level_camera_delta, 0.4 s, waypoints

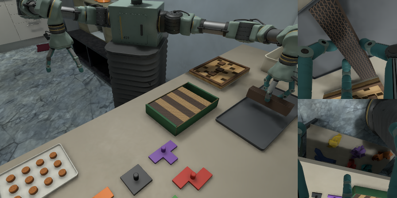R -368 392 760, 0 100 0, 87 0 49, 142, tips 0 -82 146, 71 41 146, -71 41 147. L 500 459 610, 1 100 -1, -78 0 -62, 40, tips 0 32 146, 22 -15 145, -21 -15 145. Base. Camera 1364, 0 61 79, 100 1 0

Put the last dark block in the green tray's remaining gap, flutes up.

R500500500500500500500t500500500i500500500m500500500 L393471532490498506485t500490497i498508498m502508498 B500500500
